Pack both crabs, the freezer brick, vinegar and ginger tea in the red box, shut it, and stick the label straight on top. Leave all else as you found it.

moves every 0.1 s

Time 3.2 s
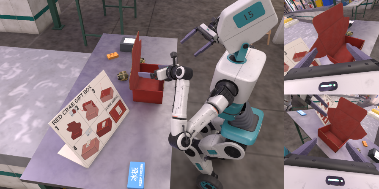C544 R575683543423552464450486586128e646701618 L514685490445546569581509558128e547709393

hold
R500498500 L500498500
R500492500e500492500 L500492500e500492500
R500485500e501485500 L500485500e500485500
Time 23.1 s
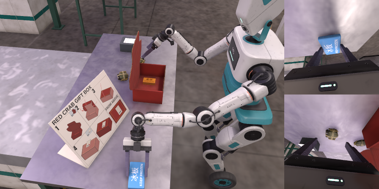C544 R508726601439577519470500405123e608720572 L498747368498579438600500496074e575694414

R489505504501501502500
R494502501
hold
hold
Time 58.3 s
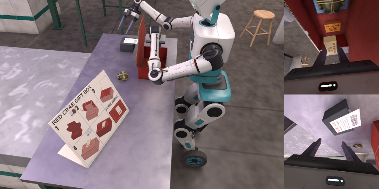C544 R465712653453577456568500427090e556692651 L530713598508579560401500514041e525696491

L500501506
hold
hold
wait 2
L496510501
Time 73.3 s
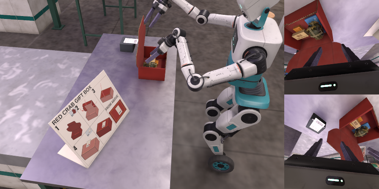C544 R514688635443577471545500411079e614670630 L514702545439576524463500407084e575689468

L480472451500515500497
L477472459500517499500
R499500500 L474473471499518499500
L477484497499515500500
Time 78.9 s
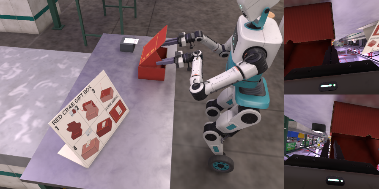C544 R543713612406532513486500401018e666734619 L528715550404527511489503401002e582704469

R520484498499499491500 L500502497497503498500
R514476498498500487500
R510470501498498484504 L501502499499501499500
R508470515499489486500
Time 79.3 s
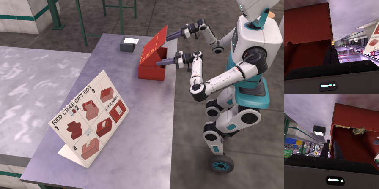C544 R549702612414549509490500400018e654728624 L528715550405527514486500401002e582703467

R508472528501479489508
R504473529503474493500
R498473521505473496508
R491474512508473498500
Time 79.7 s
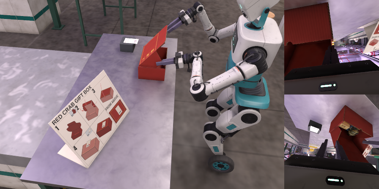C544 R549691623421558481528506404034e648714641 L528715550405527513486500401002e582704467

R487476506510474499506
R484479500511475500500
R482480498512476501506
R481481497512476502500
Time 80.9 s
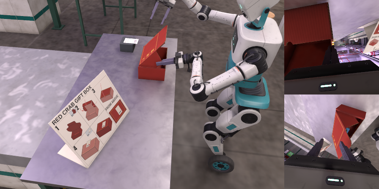C544 R528668603459575448591540487070e615664632 L528715550405527513486500401002e582704467

R495505435
R500509443
R503510456
R508514474499500497500
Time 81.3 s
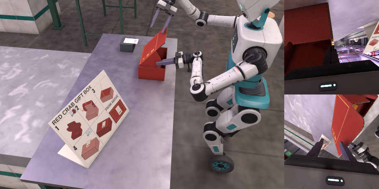C544 R529672581459575448591541487070e611671624 L528715550405527513486500401002e582704467

R512518489499499495500
R511520496499499494500
R508523498498500493503
R505527498499500493500
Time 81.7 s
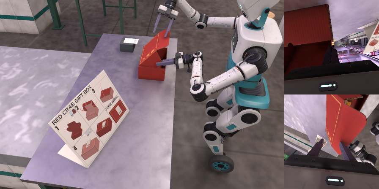C544 R533680579467578447594532487070e612676624 L528716550405528513486500401002e582704467

R503529499499500493500
R500528499499500494500
R499527499499500495500
R495526500499500494500
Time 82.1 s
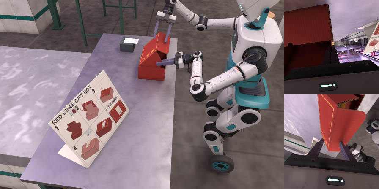C544 R533690579474580445597523487069e612679623 L528716550405528513486500401002e582704467

R492525501500500494490
R489522502500500496500
R489519502500501499480
R491512502
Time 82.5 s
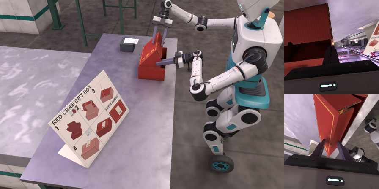C544 R530697579478580445598517487053e610678620 L528715550405529513486500401002e582703467

hold
R498504501501500500500
L500500500500500500500
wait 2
L500500500500500500516
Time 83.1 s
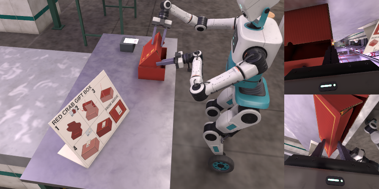C544 R529698579479581445598517487053e610678620 L528715550405529513486500401002e582703467

hold
hold
hold
hold
L500501500
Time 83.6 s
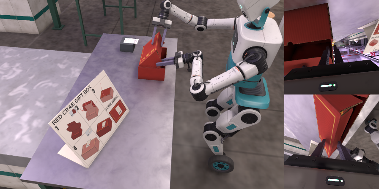C544 R529698579479581445598517487053e610678620 L528715550405529513486500401018e582703467

L505499499
L515496498500500499500e499499501
L521492497500500496500e498497503
L522487497499500493500
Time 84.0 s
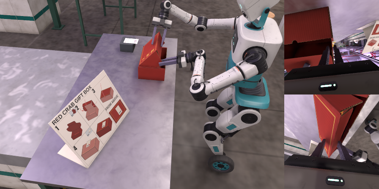C544 R529698579479581445598517487053e610678620 L534713549406531513486500401018e581703467

L517480497498499489500
L511473498497499485500
R500506501500500503500 L506471498497503484495
R505511501501501508500 L502474497497509486500
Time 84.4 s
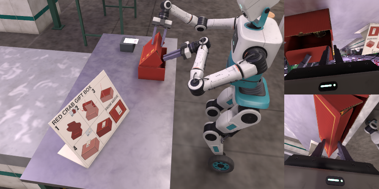C544 R530699579477580445597519487053e611680620 L540702548415550514484500401018e578698473

R508515500502501512500 L499478498497513489490
R508517500502500513500 L498481500496515489500e493482486
R508517500502500513500 L496486503496515490500
R507518500503500513500 L494493506497515491500
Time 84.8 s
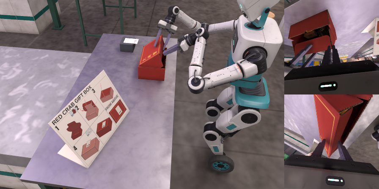C544 R534704579461576447592538487053e620696627 L539694548429565527463499407007e576691467

R506519500502500513500 L493499510497515493493
R506519501502500512500 L491503511497513495500
R505519501502500512500 L489508515498512496500
R504519501502500513500 L486514519498512496500
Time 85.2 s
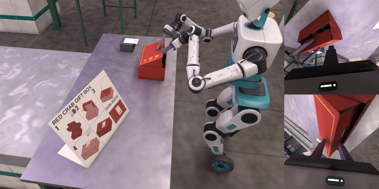C544 R537711578447568450582556488054e631708631 L535695553442572538445500417000e575689466

R503515501502500510500 L485518522497512496500
L486520521497511497500
L492519518499507498500
L500519512500503499500
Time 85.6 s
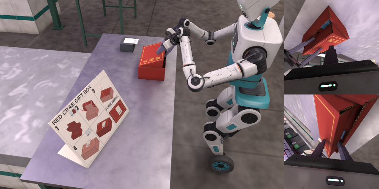C544 R538715578441563450577563489054e637713631 L530703562452576544433500426000e575690470

L503514507500501500500
hold
L501501501
hold
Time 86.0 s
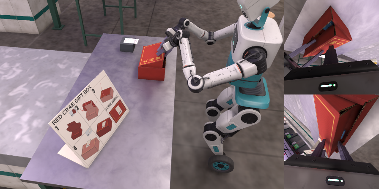C544 R538715578441563450577563489054e637713632 L531706564453576544432500427000e576692470

hold
R510496500501500500514 L501504500
R521491500501500500526 L502508500
R525485505500500500500e511502508
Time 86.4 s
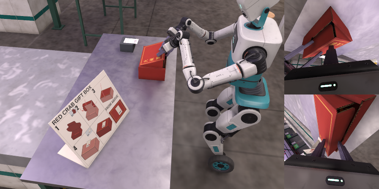C544 R542713578441564451577563490053e639714633 L531708564453576544432500427000e576693470

R524482515 L502503499
R519480531 L505511500
R513478545 L508520501
R502482552502502502495 L507522501
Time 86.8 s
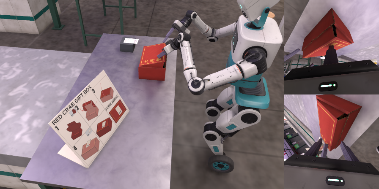C544 R550704591441564451577563489080e645710641 L533712564452576544432500427000e578696469

R489490552505506505487 L505522501
R474503548508509507500 L504522501
R464515546510512509492e503505498 L503520501
R460521544511513511500 L503512501
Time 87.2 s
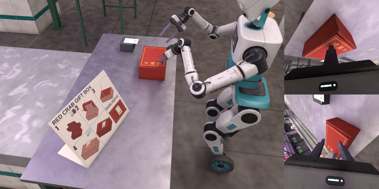C544 R540704612429561465568572487059e647709644 L535721564452576544432500427000e580700467

R460523544512513511493 L501502501
R461522544512514511500 L497489501500501500500
R461522544511514511493 L489479500500504500500
R461522544511513511500 L472479501500511500500
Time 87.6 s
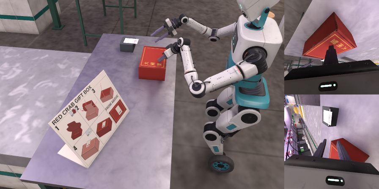C544 R523714631415552490553584488045e647712641 L533718565454576545430500429000e579698468

R463522542512513511496 L455484502500516500500
R469518534510511510500 L456489502500516500500
R477513525507508507500 L467491502500512500500
R486508516505506505500 L482495501500506500500
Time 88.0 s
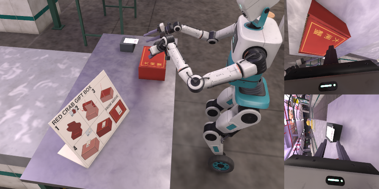C544 R509722647409541510540591493041e643714636 L516712565465577554416500445000e575690470

R492505508503504503500 L494498500501502501500
R496503503
L500500500
hold
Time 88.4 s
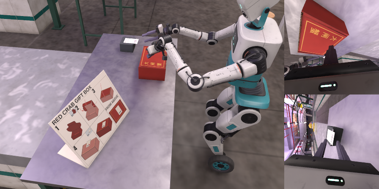C544 R507723649408538514537593495041e642715634 L514712565466576555415500447000e575690470

hold
hold
R491503502
R481507504
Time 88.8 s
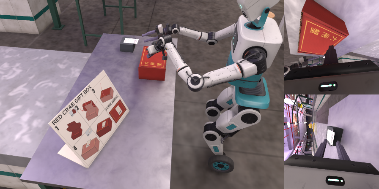C544 R505724650409538514537593494041e640714633 L515712565465576555415500447000e575690470

R474510505
R472511505500501500489
R476509504
R482507503
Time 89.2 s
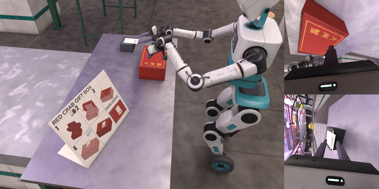C544 R494728651409538515537593494036e630707629 L515712565465576555415500447000e575690470

R491503502
hold
R500500500
R500501500500500500470
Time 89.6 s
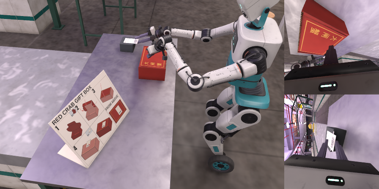C544 R492729652409538515537593494030e627705628 L515712565465576555415500447000e575690470

hold
hold
hold
hold
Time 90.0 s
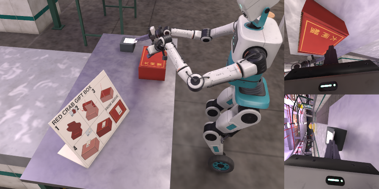C544 R491728652408537515537593494000e627705628 L515712565466576555415500447000e575690470

hold
R499493501 L501500500
R497484501 L502500500
R493473502
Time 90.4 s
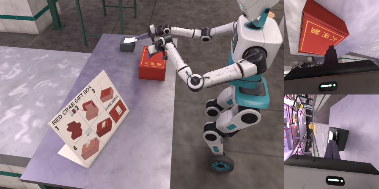C544 R491724652409538515537593494000e627704629 L515712565465576555415500447000e575690470

R490471502
R492463498
R499459491e496493500
R513469475e508512499
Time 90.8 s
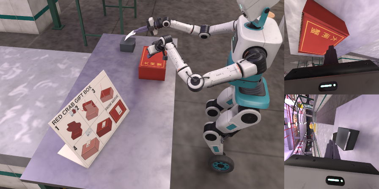C544 R489708649409538515537593494000e623698629 L515712565466576555415500447000e575690470

R525484457500499500500e518528497
R531493448
R533495445
R533497443 L500500499
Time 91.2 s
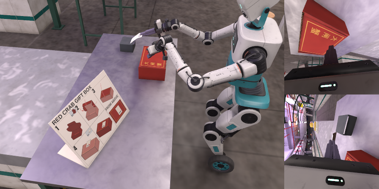C544 R503704627409538514537593495000e631711627 L515712565466576555415500447000e575690470

R533497443500499500500
R533497443
R534497444
R533497442499499500500e507518474
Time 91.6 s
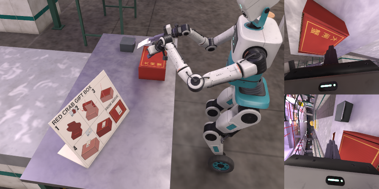C544 R519703603408537514537593495000e636720619 L515712565466576555415500447000e575690470

R532497444
R528497453
R521498464
R513500475
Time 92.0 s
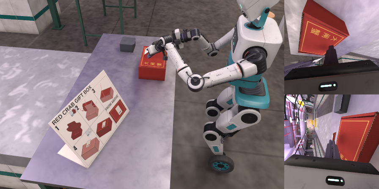C544 R530701584408537513537593495000e638725609 L515712565466576555415500447000e575690470

R508500485500499500500
R504500493
hold
hold
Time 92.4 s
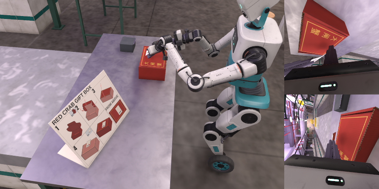C544 R532701582408537513537593495000e638726607 L515712565466576555415500447000e575690470

hold
R500509500
R500520501 L500500502
R504526501 L500503509
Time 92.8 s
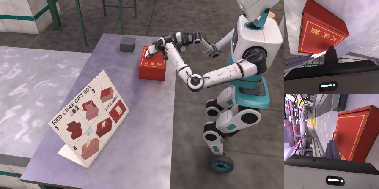C544 R532707582408537512537593495000e641727608 L515712566465576555415500447000e575690470

R508527500 L499506519
R509524500 L499509530500499500500
R508520499 L499511537
R506517499 L499513537
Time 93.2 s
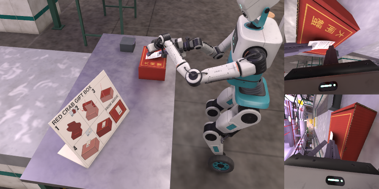C544 R535717582408537512537593495000e649732609 L514717579466576555416500446000e575690480

R503514500 L499514531
R501509500 L499514518
R501503500500500500513 L499513506
L500508500500500500500
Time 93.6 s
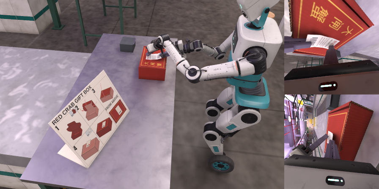C544 R536720582408537512537593495000e652733610 L514721586465576555416500446000e576690488

R500500500
hold
hold
hold
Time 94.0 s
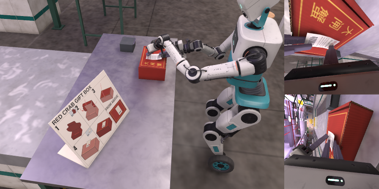C544 R536720582408537512537593495013e652733610 L514721586465576555416500446000e576691488

hold
hold
R509498500 L500504499
R517495502499500499510 L500503499
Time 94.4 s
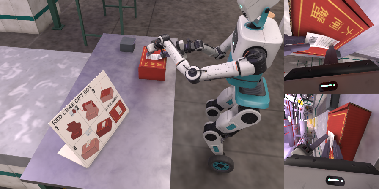C544 R539719582408537512537593495013e653733610 L514721586465576555416500446000e576691488

R513493519495500496500
R505492537490501493520
R500491545488502492500
R498491546488502492528e493489521 L500502499e498497498
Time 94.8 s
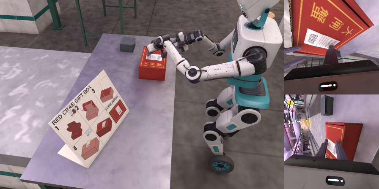C544 R541716597413548508546587481042e653730618 L514721586465576555416500446000e576691488

R498492546488502492500e493488520 L504496499
R499491546488502493510e492486521 L510491498
R499491546488502493500e491484521 L518492497
R499491546487502492510e490483520 L523500496
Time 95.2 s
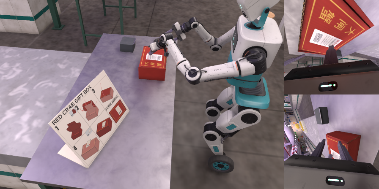C544 R540712618419559500555576464063e649724627 L520719585465576554416500446000e576690486

R499491545488502492500e488481519 L518508497
R499492544489502493506e488480518 L509511499
R499493537490501494500e490482514 L503508500
R499495527493501495500
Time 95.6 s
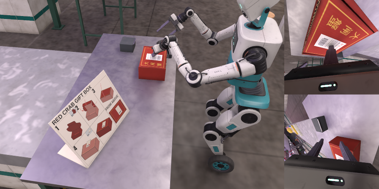C544 R539708635426566491562563452070e644716634 L524722585465576554416500446000e577694483

R500498515497501497500
L501502500
R500500500 L505497499
L511492498
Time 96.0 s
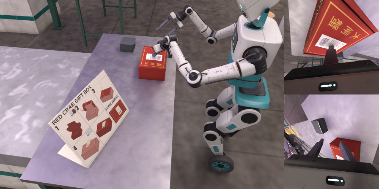C544 R539708638427567490562561451070e643714636 L525721584465576554416500446000e577694482

L518492497
L523499497
L518508498
L510511499
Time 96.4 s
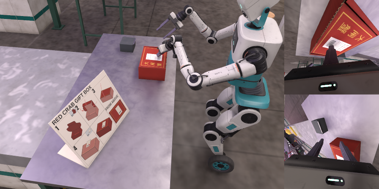C544 R539708637427567491562561451070e643714636 L533722583465576554416500446000e578696480

L504508500
L501503500
hold
hold
L500491496
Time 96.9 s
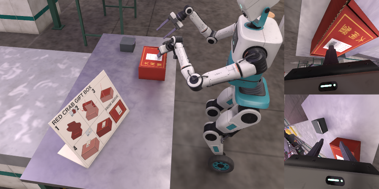C544 R539708637427567491562561451070e643714636 L534722583465576554416500446000e578697479

L500479490500500499526
L498472474500498500500
L497474456500496500540
L497480446500494500540
